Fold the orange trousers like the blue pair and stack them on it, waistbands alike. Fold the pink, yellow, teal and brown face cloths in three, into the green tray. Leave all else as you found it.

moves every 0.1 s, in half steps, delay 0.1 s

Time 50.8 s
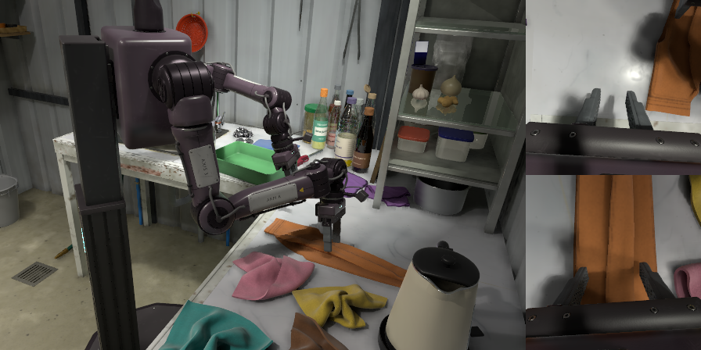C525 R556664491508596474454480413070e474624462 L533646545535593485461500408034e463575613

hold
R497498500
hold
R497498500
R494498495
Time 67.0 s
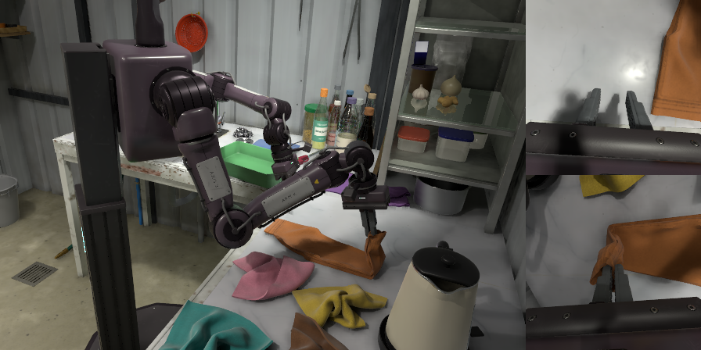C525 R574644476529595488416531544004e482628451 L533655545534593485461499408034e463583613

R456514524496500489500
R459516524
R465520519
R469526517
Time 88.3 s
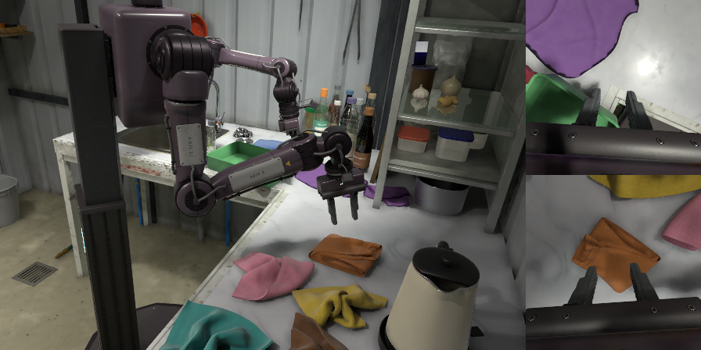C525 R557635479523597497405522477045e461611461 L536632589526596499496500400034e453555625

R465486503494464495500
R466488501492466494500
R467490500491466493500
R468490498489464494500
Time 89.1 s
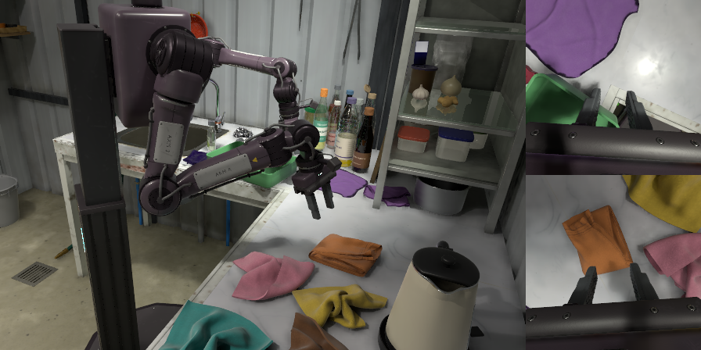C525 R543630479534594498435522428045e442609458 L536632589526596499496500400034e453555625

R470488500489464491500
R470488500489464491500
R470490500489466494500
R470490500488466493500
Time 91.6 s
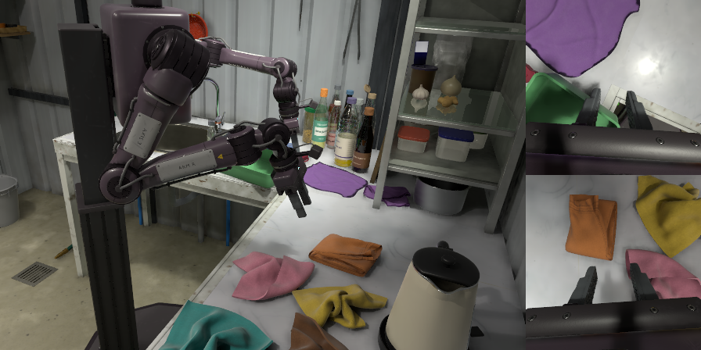C525 R532627474542591500468514406045e423603458 L536632590526597499496500400034e454555627

L485498519500496500500 B500500489
L484498521501494498500 B500500488
L483500522501494498500 B500500487
L481500521500494500500 B500500486
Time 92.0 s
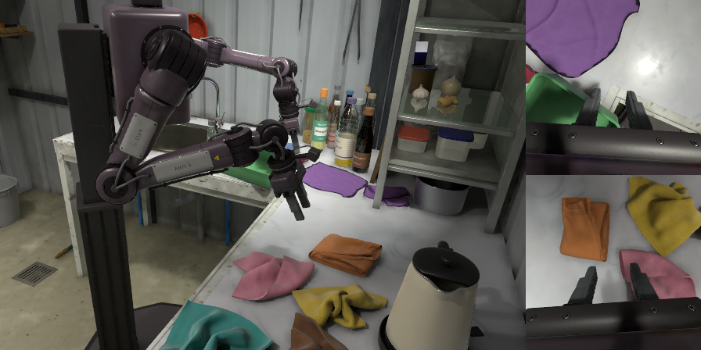C525 R530627470542591498465514407045e421603458 L536632590527596499496500400034e455555629

L482498524500494500500 B500500485
L482498524500494500500 B500500485
L482500524500494500500 B500500485
L480500525500494500500 B500500484
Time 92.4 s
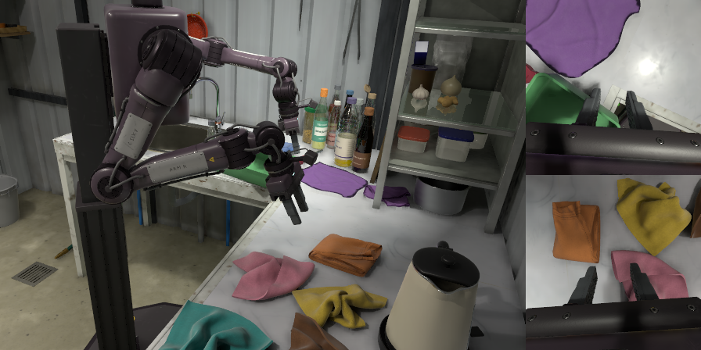C525 R528627465542591496461514409045e418603458 L535632590527596499496500400034e456555630

L479498527500494500500e481492515 B500500483
L478498528500492500500 B500500482
L478498528500492500500 B500500482
L477498530500492500500 B500500481
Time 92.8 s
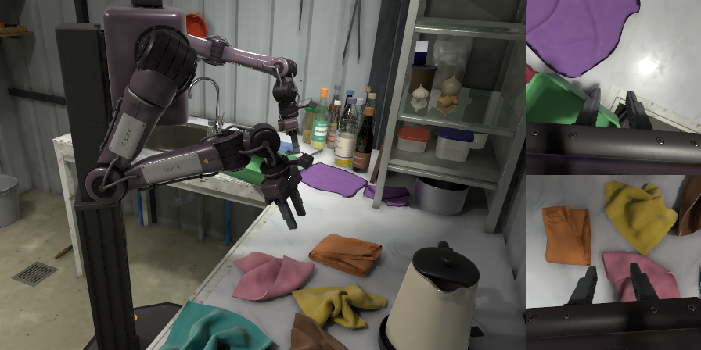C525 R526627459542591494456514411045e415603458 L535632590527596499496500400034e457554632

L476498532500492500500 B500500481
L476498532500492500500 B500500480
L476498532500492500500 B500500480
L474500533502492501500 B500500479
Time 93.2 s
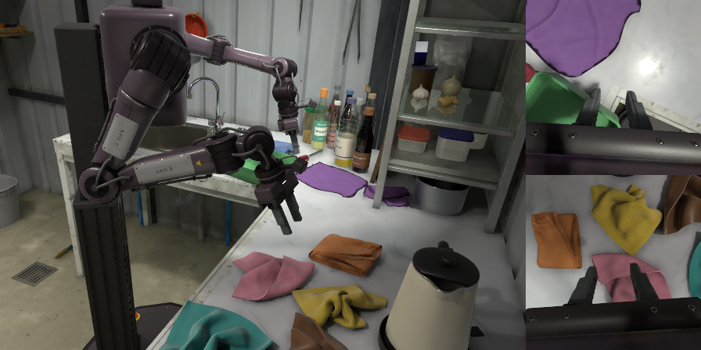C525 R522627452541591491451514414045e412603458 L535632590527596499497500400034e458554634

L473500535502492501500 B500500479
L475498536500492500500 B500500478
L474498533500492500500 B500500478
L473498535500490500500 B500500477
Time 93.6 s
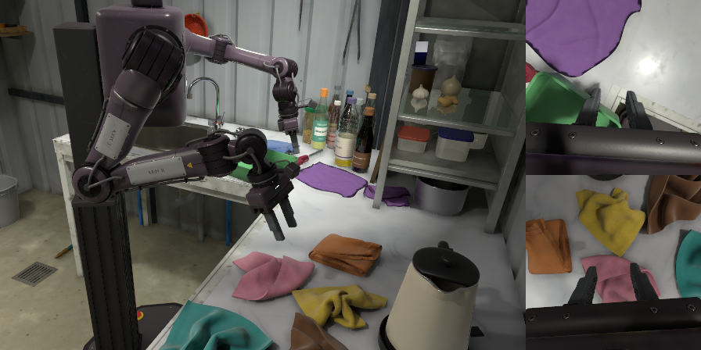C525 R518627445541591489445514418045e409603459 L535632590526596499496500400034e459553635

L472498536500490500500 B500500477
L472498536500490500500 B500500477
L472498536500490500500 B500500477
L473500538500492500500 B500500476
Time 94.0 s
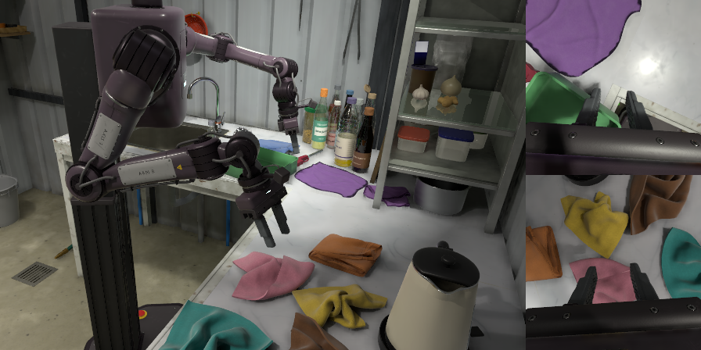C525 R513627438540591486439514422045e405603459 L535632590526596499497500400034e460551636

L471500538500492500500 B500500476
L471498538500490500500 B500500476
L471498538500490500500 B500500476
L471498538500490500500 B500500476
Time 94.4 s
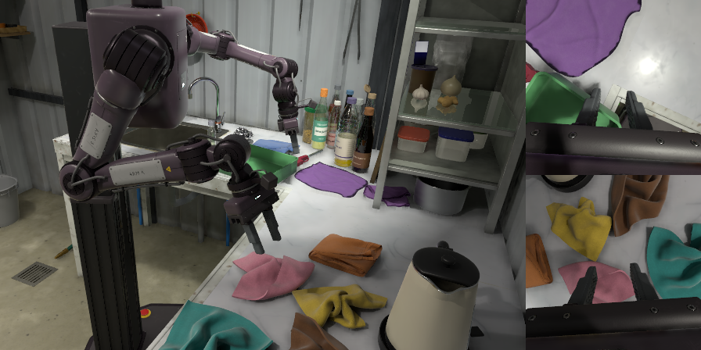C525 R507627431538591483434514427045e401603460 L535632590526596499497500400034e461549637

L469498540500490500500 B500500475
L469498540500490500500 B500500475
L471498538500490500500 B500500476
L471498538500490500500 B500500475
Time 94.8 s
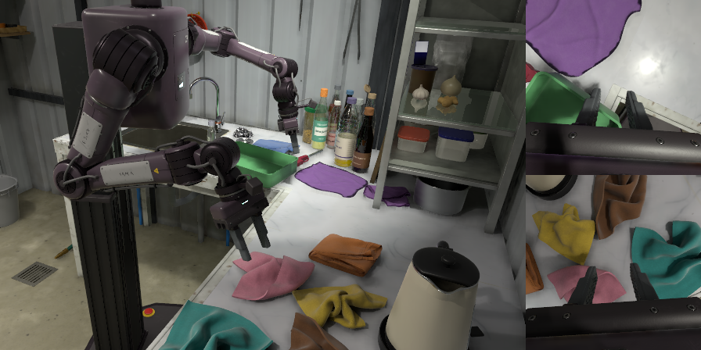C525 R501627425537591480428514432045e397603462 L535632591526596499497500400034e462546637

L469498540500490500500 B500500475
R497500498 L469498540500490500500 B500500475
L469498540500490500500 B500500475
L471498538500490500500 B500500475
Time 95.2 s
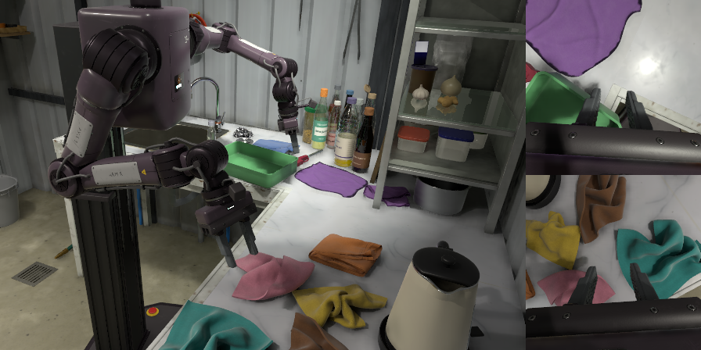C525 R494627418535591477423514438045e393603464 L535632591526596499497500400034e463541637

L471498538502490501500 B500500476
L471500538500490500500 B500500476
L471500538500490500500 B500500476
L471498538500490500500 B500500476
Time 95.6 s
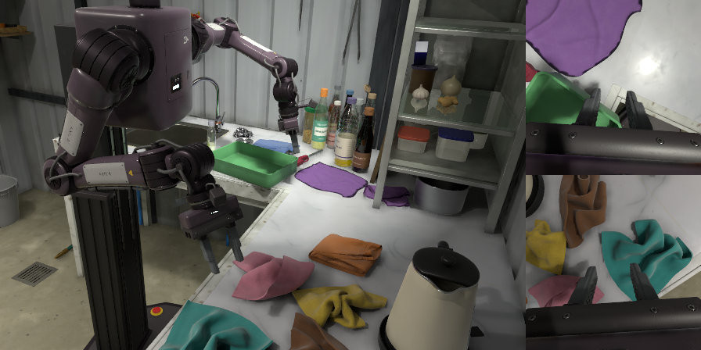C525 R486627413534591474419514444045e390603465 L535632591526597499497500400034e464537636

L471498538501490498500 B500500476
L469498537501492498500 B500500477
L472498536500492500500e461484508 B500500477
L472498536500490500500 B500500477
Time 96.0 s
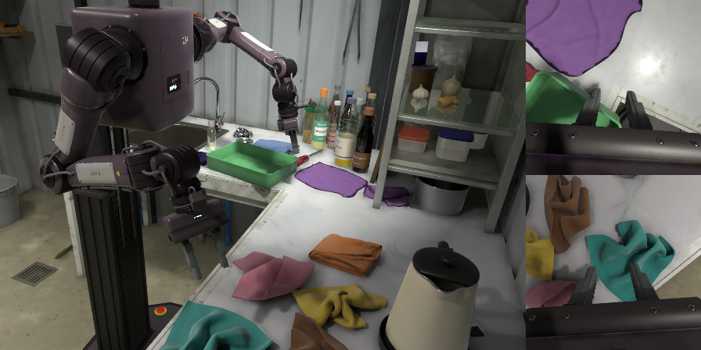C525 R479627408532591472415514450045e387604468 L535632591526596500497500400034e465532634

L473498535500490500500 B500500477
L473498535500492500500 B500500478
L473498535500492500500 B500500479
L472498534500492500500 B500500479
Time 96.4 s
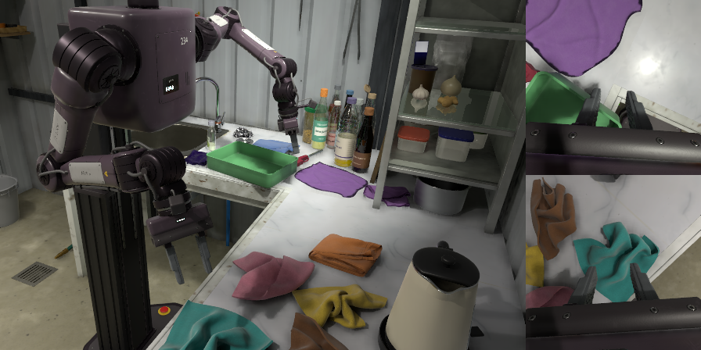C525 R471627404530591470411514456045e384604470 L535632591527596499497500400034e466528632

L473498532500492500500 B500500479
L474498533500492500500 B500500479
L476498532500492500500 B500500480
L476498532500492500500 B500500481
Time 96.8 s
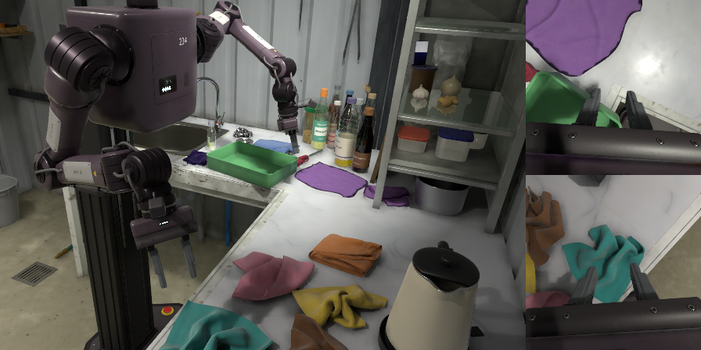C525 R464627401527591468409514462045e381604472 L535632591526596499497500400034e466524629

L477498530500492500500 B500500481
L477498530500492500500 B500500481
L478498528500492500500 B500500482
L479498527500492500500 B500500483
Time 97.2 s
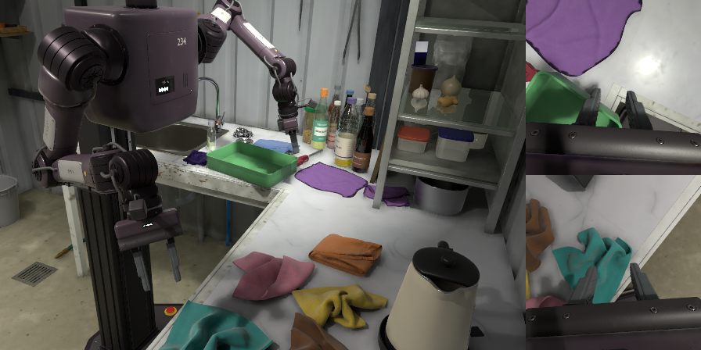C525 R458627398526591466407514467045e379604474 L535632591526597499497500400034e467520626

L480498525500494500500 B500500484
L478498526500494500500e474494500 B500500484
L479498524501494498500 B500500485
L483498522501494498500 B500500486
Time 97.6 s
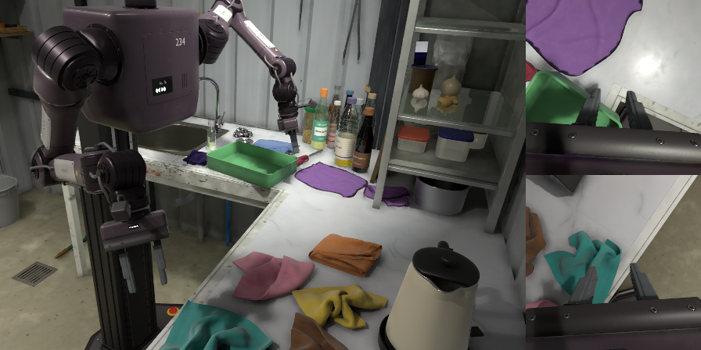C525 R452627396524591465405514472045e377604476 L535632591526597499497500400034e467518624

L483500522500494500500 B500500486
L481500521500494500500 B500500486
L484498521500496500500 B500500487
L485498519500496500500 B500500489
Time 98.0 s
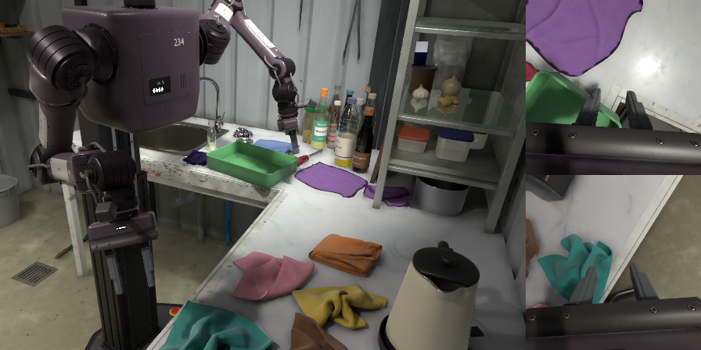C525 R447627395522591464404514476045e376604478 L535632591526596499497500400034e468516621

L485498519500496500500 B500500490
L486498515500496500500 B500500490
L487498513500496500500 B500500490
L487498513500496500500 B500500491
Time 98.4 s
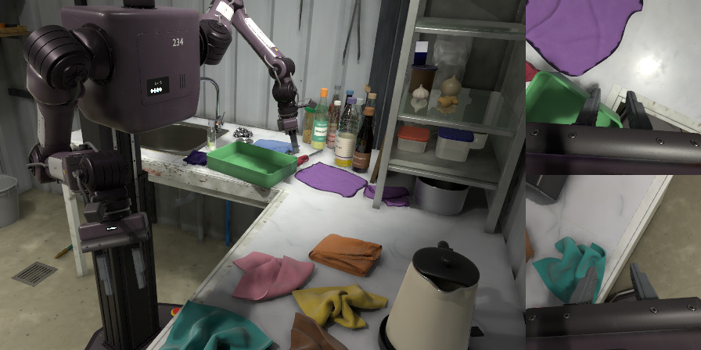C525 R443627394521591463403514479045e374604479 L535632591526597499497500400034e469514619

L489498511 B500500493
L490498510500498500500 B500500493
L491498511500496500500 B500500494
L493498509 B500500495
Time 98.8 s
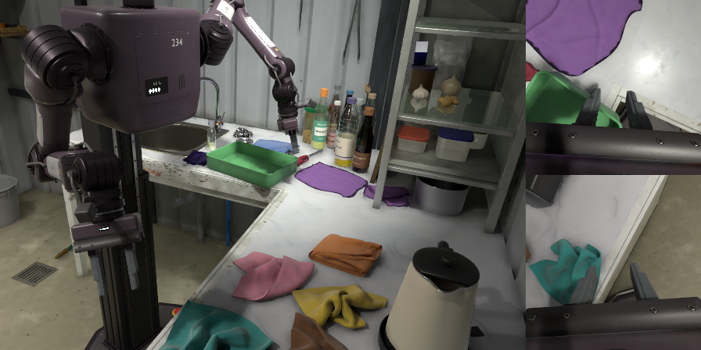C525 R440627393520591463403514482045e374604480 L535632591526597499497500400034e469513618

L492498507 B500500496
L494498505 B500500496
B500500497
L496498502500498500500
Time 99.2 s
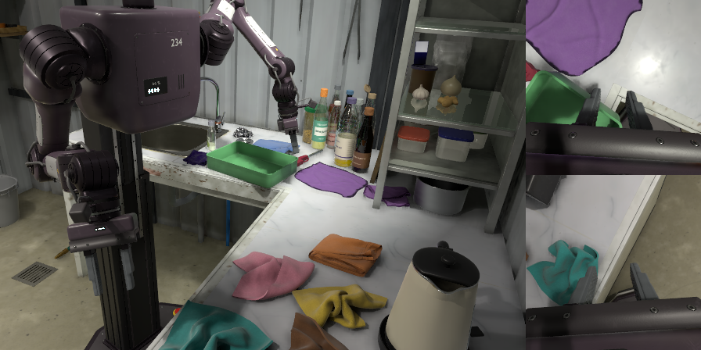C525 R439627393520591463403514483045e373604480 L535632591526597499496500400034e469512617

B500500499
hold
hold
hold
L507502465499498502538
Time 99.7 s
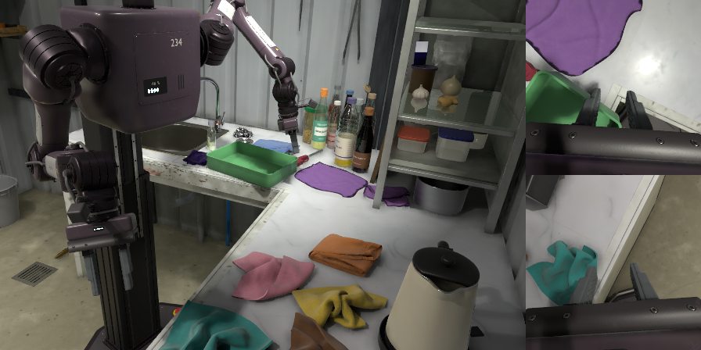C525 R438627393520591463402514483045e373604480 L535632591526597499497500400034e469512617

L515504431498498503500
L522504419496498505500
L522504419496498505500
L520506419498498503500
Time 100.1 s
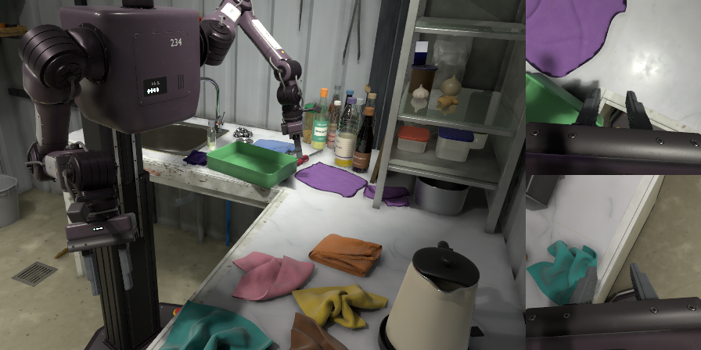C525 R438627393520591463402514483045e373604480 L539633577523597497499498400034e481519617

L520506419498496503500
L518504421496496505500
L518504421496498505500
L518506421496498505500
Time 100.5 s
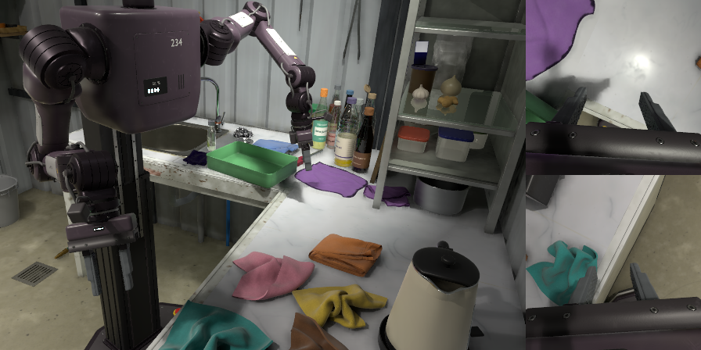C525 R439627393520591463402514483045e373604480 L544634559520598496501495400072e497528614

L518504421498498503500
L520504419498498503500
L520504422496496505500
L522506426499496504500
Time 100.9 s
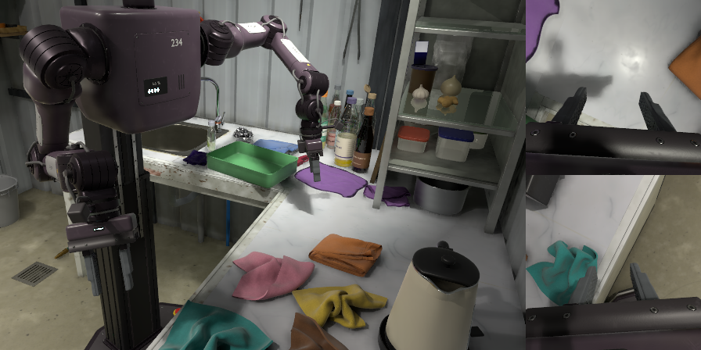C525 R439627393520591463402514483045e373604480 L549636541517598494503493400072e511537605

L527508430500498503500
L529508429500498503500
L529506429500496503500
L528506431502496504500e549526430
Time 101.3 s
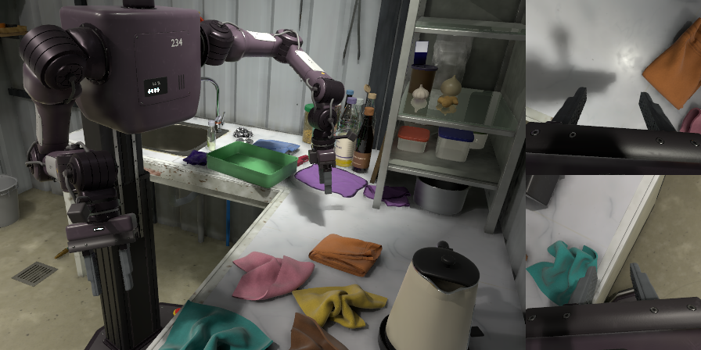C525 R439627393520591463402514483045e373603481 L555638525514599494506493400072e523546593

L528508431502496504500
L529508429502496501500
L528508431500496503500
L528506431500496503500
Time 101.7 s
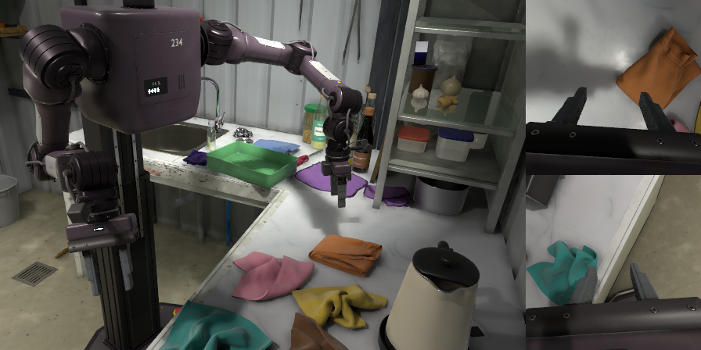C525 R439627393520591463402514483045e373603481 L562640509511599496509495401072e532551577

L528506431500496503500
L528506431500498503500
L526506434502498501500
L515504461
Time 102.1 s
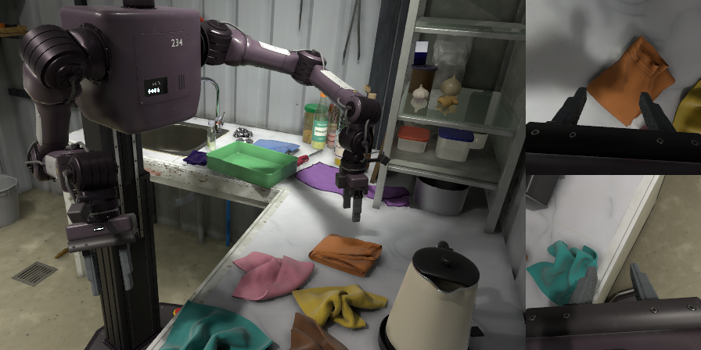C525 R439627393520591463402514483045e373603481 L569642494508600496512495401072e536555560

L503500490
hold
hold
L497498500
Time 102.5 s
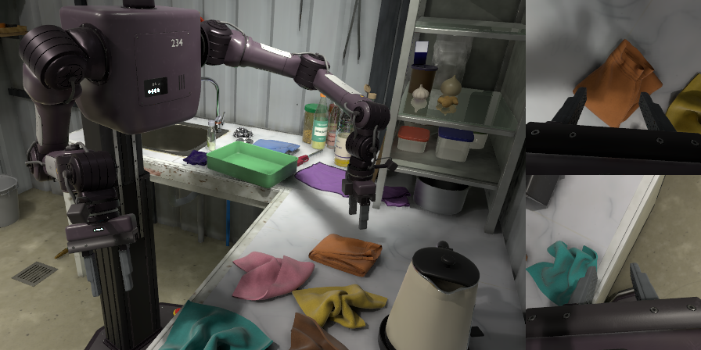C525 R438627393520591463402514483045e373603481 L571643491508600497513496401072e536555558

hold
hold
L497498498
hold
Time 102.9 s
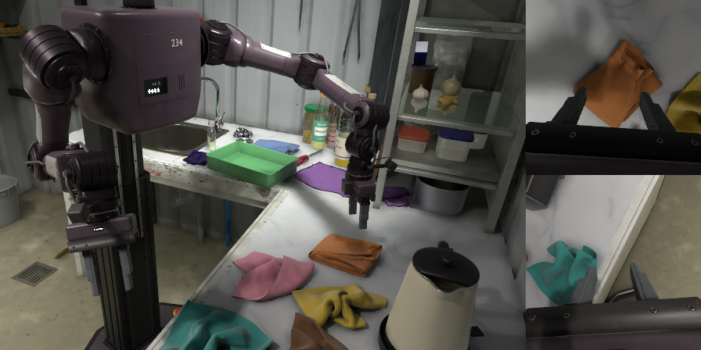C525 R439627393520591463402514483045e373603481 L571643491508600497513496401072e536555558

hold
hold
hold
Le495520496
Le491532498
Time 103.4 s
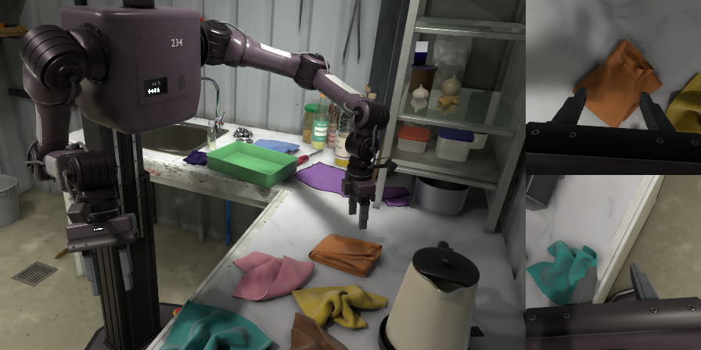C525 R438627393520591463402514483045e373603481 L571642491509600497513496401072e536557558

L497500500e490534497
Le489534494
Le489532494
Le489530494
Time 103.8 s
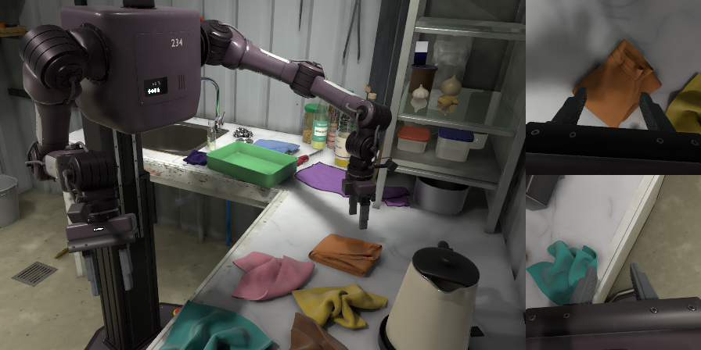C525 R438627393520591463402514483045e373603481 L571643490508600497513496401072e534564558

hold
hold
L500498500498498499500
L506498492492494491500
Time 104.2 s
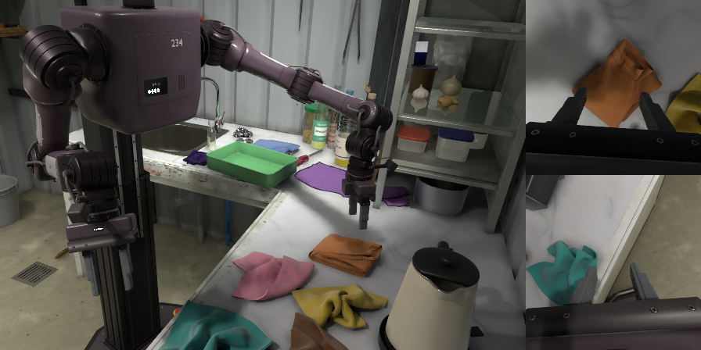C525 R438627393520591463402514483045e373603481 L571643490509600497513496401072e533566558

L514498485483490482500
L519496482482490478500
L518496483482488478500
L513498487486482489500
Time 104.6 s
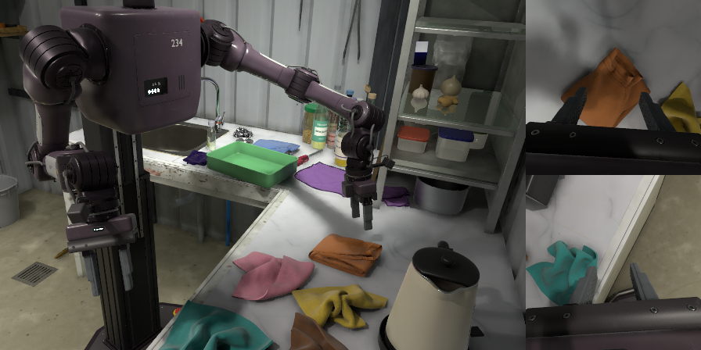C525 R438627393520591463402514483045e373603481 L575642487522597487518483403072e530567565

L506500492490476500500
L505502494492472504500
L502504497494472505500
L501504496494474505500
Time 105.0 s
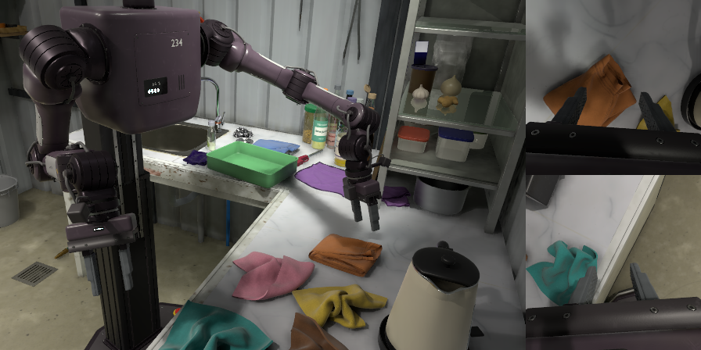C525 R439627393520591463402514483045e373603481 L577643486525595484536475410072e530569565

L501504496494472505500e492522484
L502502494494472505500e480544480
L504502495494474505500e470560474
L502502497494474505500e464564467
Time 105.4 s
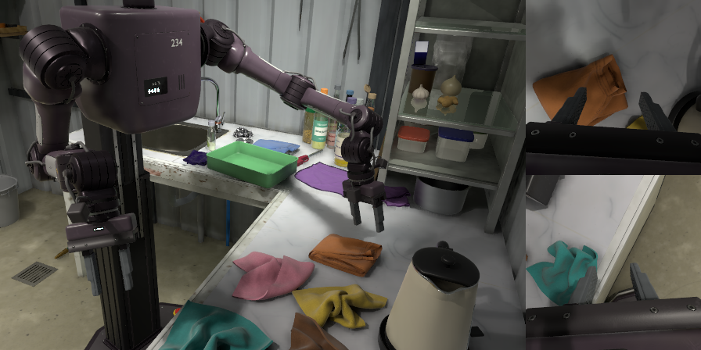C525 R438627393520591463402514483045e373603481 L578644484525596484555473421072e526578561

L502504497494472505500e464558465
L502504497494472505500e465550460
L502502497495472504500e465544460
L502504497495472504500e468536460
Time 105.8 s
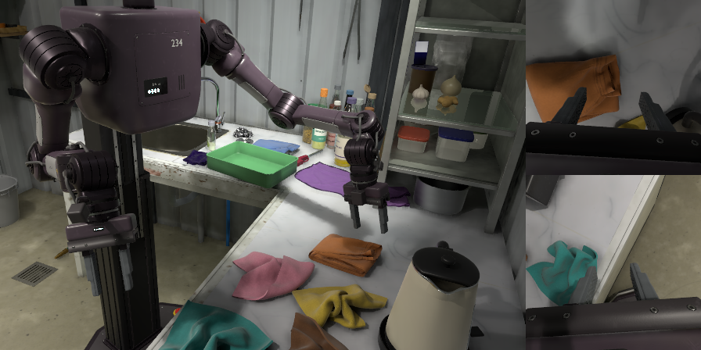C525 R438627393520591463402514483045e373603481 L579645484523596485572472436072e518589553

L501504496495474504500e474528465
L500500497498484503500
hold
L500496500
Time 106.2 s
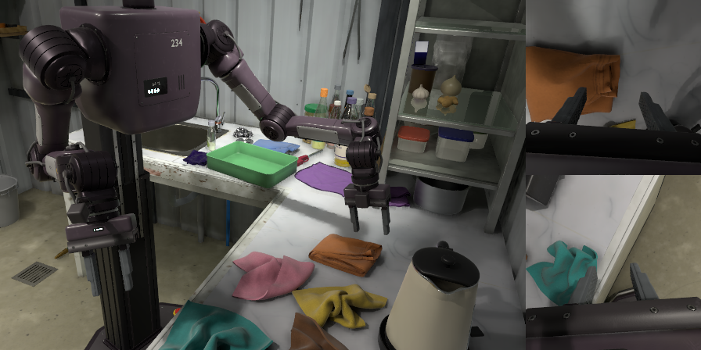C525 R438627393520591463402514483045e373603481 L580646483523596486582473449072e514593549

hold
hold
hold
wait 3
L497496500e486512489
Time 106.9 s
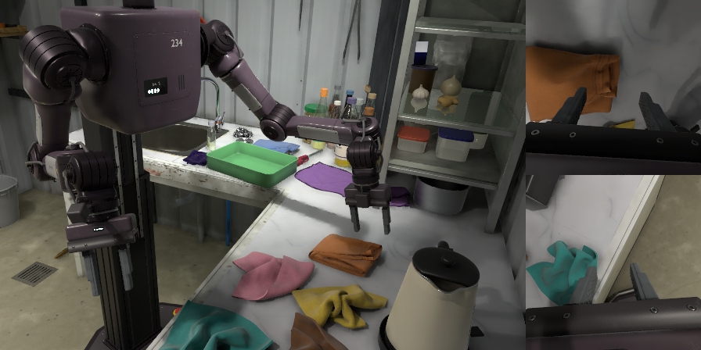C525 R438627393520591463402514483045e373603481 L580646483523596486581473449072e514593549

Le470524474
Le460530467
Le459528465
Le460526469
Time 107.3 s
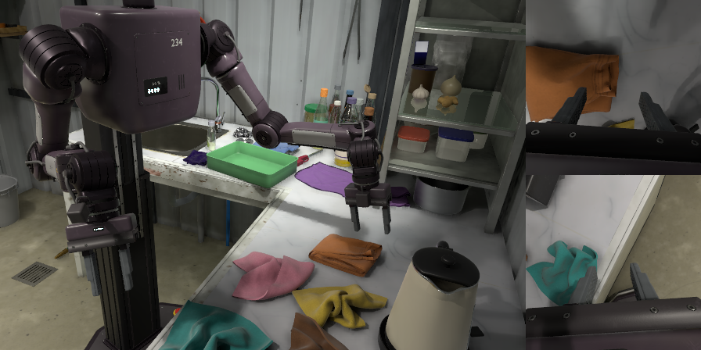C525 R438627393520591463402514483045e373603481 L580646483523596485581473449072e506599542

Le462522473
Le463520479
L499498502e468516486
Le472514491
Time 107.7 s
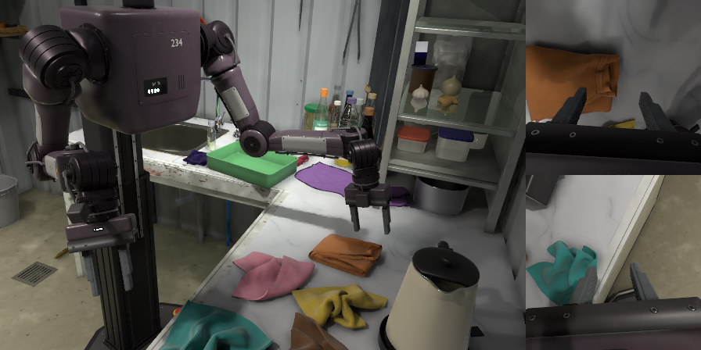C525 R438627393520591463402514483045e373603481 L580646483522596486582473449072e498603536

Le475510493
hold
hold
hold
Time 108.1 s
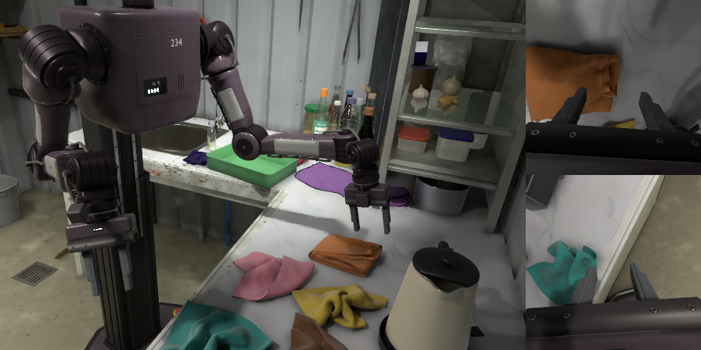C525 R438627393520591463402514483045e373603481 L580646483523596486581473449072e494605535

hold
R497508500e501510496 L497506500e500508500
R497522500e501526496 L497522500e500524500
R499534502e501540496 L497534500e503536500
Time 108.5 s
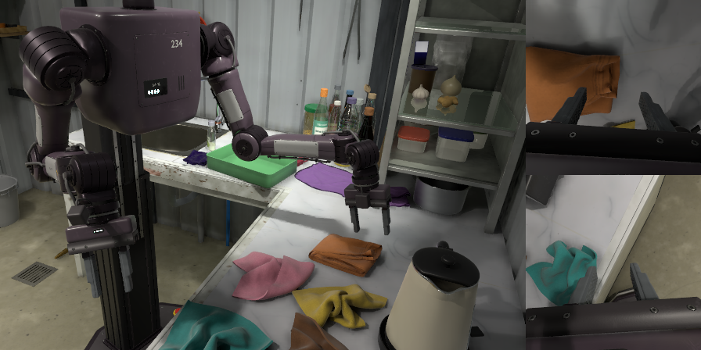C525 R438630393520591463402514483045e373606481 L579648483523596486581473449072e494607536

R499536502e501542496 L499536502e503538500
R497528500e502534497 L499528502e501530498
R497514500e502518497 Le501514498
hold
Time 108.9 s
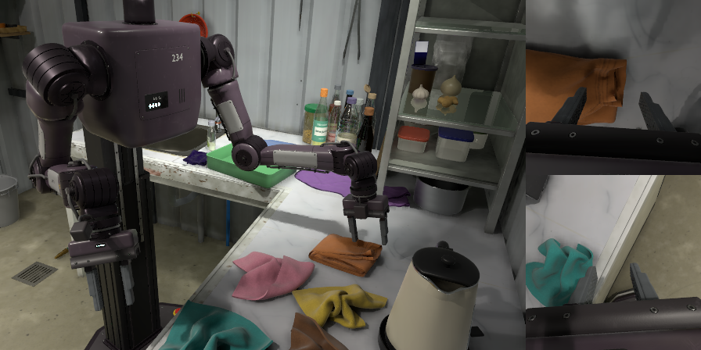C525 R438636393520591463402514483045e373612481 L579655483523596486581473449072e494614535

hold
R499500502
hold
L500500500
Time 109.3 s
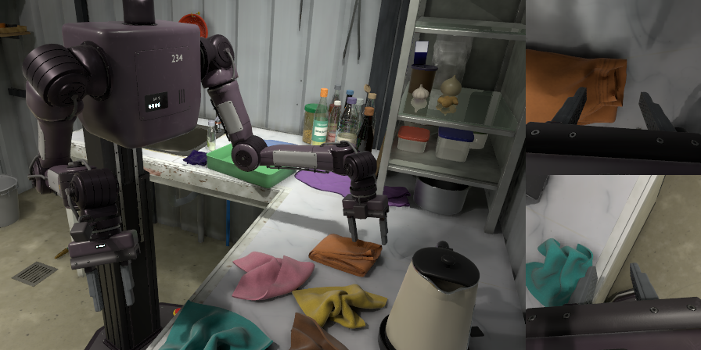C525 R438636393520591463402514483045e373612481 L579654483523596486581473449072e494614535

L502504497505500509500
L505508494513498523500
L507510488516498528500
L505510486518500529500
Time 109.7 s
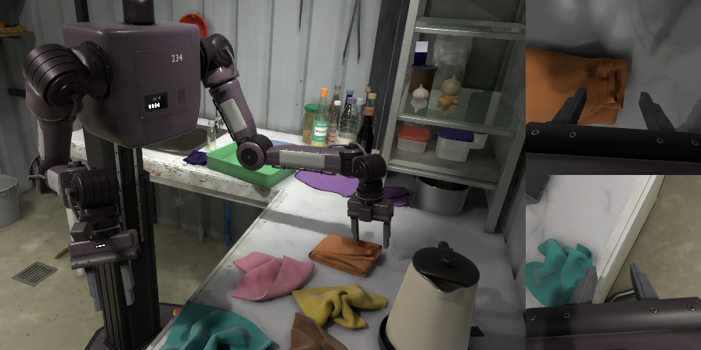C525 R438636393520591463402514483045e373612481 L581656481509599493585489448072e501609528

L505508491518500526500
L506506492516498525500
L501510496512500517500
L497514500505500506500
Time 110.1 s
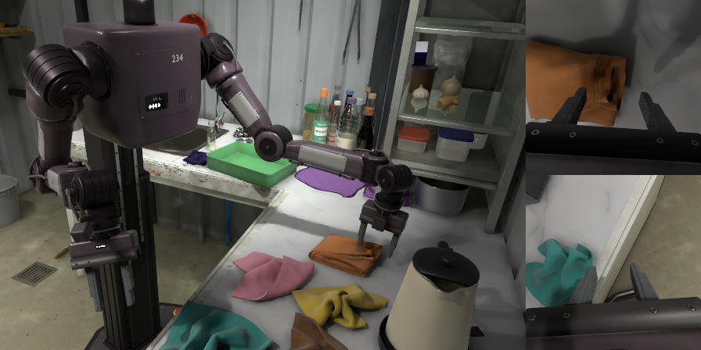C525 R439636393520591463402514483045e373612481 L582659479491599505585511448072e512598522

L496518502500500503500
L499518502500500503500
L499518502502500501500
L497518500502500501500
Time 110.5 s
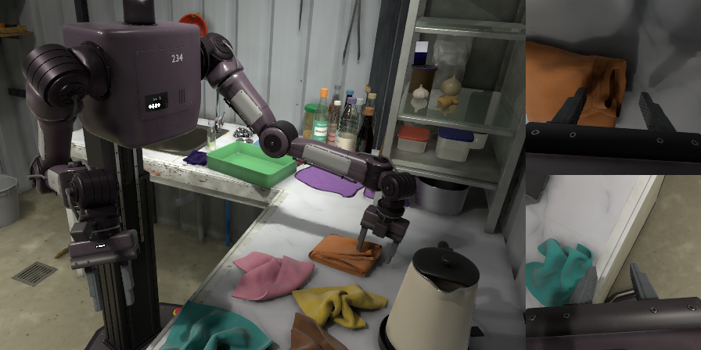C525 R438636393520591463402514483045e373612481 L582664480488599507585513448072e514596522

L496518499
L497518500502500501500
L498510503
L498502503
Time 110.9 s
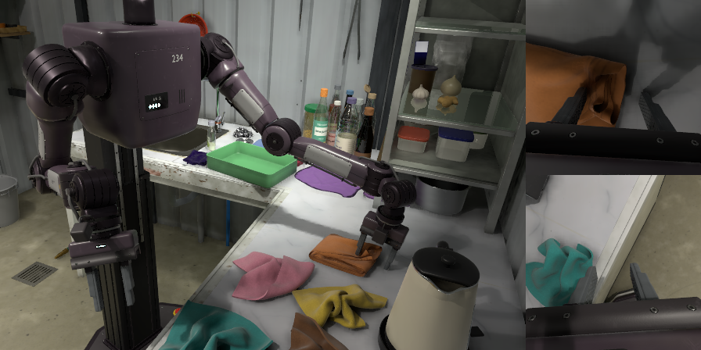C525 R438636393520591463402514483045e373612481 L582667479487599508584515448072e516594522

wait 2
L496500502500500500497
hold
L493500502500500503500
L492500504
L495502504502500501497
